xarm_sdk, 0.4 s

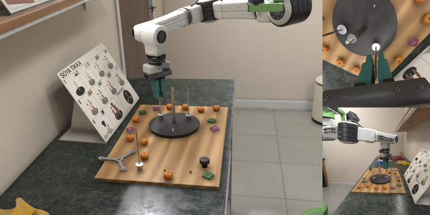R 780 44 955, 0 0 -100, 72 69 0, 13. Base. Camera 475 1347 1494, 20 -89 -41, -98 -20 -6
arm.set_servo_cartesian([779.8, 44.2, 955.2, -179.8, 0.1, 133.5])
arm.set_gripper_position(118)
base.move(0.0, 0.0, 0.0)

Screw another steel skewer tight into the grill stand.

arm.set_servo_cartesian([779.2, 44.6, 955.5, -179.8, 0.1, 162.2])
arm.set_gripper_position(1)
base.move(0.1, 0.0, 0.0)
